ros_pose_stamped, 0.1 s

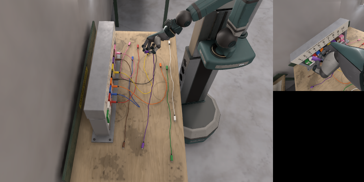R 186 -490 473, 71 -50 -49, -70 -57 -42, 1, tips 19 36 106, 19 59 107, 7 45 62. Base. Camera 940 -668 1340, -53 9 -84, 16 99 0
pose: {position: {x: 0.1864, y: -0.4897, z: 0.4727}, orientation: {x: 0.730, y: -0.463, z: 0.502, w: 0.027}}
gripper: {position: 0.0012}
thumb: {thumb_x: 0.0190, thumb_y: 0.0361, thumb_z: 0.1059}
index: {index_x: 0.0187, index_y: 0.0592, index_z: 0.1070}
middle: {middle_x: 0.0065, middle_y: 0.0454, middle_z: 0.0624}
base: {forward: 0.0000, left: 0.0000, turn_left: 0.000}

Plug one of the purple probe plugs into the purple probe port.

pose: {position: {x: 0.1415, y: -0.5005, z: 0.4371}, orientation: {x: 0.696, y: -0.530, z: 0.484, w: 0.019}}
gripper: {position: 0.0000}
thumb: {thumb_x: 0.0198, thumb_y: 0.0463, thumb_z: 0.1005}
index: {index_x: 0.0203, index_y: 0.0500, index_z: 0.1023}
